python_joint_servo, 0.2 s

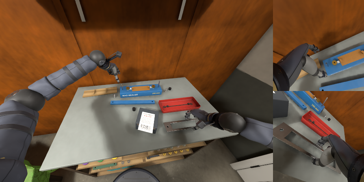R joints 82 91 -106 133 43 -45 53, 407 -332 27, 0 0 -100, 99 15 0, 53, tips 15 12 124, 23 80 125, 7 80 125, -10 40 61, -21 39 55. L joints 81 35 -70 85 59 -70 64, 678 131 179, 3 -30 -95, -99 -15 1, 88, tips 15 4 124, 23 -98 125, 7 -99 125, -10 -40 66, -22 -39 60. Torso joints 630. Base. Head 0 43. Camera 134 -1 547, 73 0 -68, 0 -100 0
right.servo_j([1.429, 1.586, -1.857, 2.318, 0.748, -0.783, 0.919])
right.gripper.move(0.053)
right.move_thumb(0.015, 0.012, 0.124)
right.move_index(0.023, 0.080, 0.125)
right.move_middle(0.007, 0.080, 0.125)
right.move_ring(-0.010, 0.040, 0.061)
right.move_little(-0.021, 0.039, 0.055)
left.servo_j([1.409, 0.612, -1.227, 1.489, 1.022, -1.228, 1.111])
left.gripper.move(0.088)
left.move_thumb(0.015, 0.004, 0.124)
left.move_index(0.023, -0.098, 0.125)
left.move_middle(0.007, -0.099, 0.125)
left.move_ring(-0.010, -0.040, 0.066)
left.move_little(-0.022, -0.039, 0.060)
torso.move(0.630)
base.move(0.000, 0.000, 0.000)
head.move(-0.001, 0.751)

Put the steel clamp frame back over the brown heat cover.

right.servo_j([1.455, 1.605, -1.817, 2.338, 0.823, -0.821, 0.869])
right.gripper.move(0.038)
right.move_thumb(0.016, 0.031, 0.122)
right.move_index(0.023, 0.070, 0.124)
right.move_middle(0.006, 0.071, 0.124)
right.move_ring(-0.010, 0.041, 0.058)
right.move_little(-0.021, 0.039, 0.054)
left.move_little(-0.021, -0.039, 0.060)
head.move(0.001, 0.751)
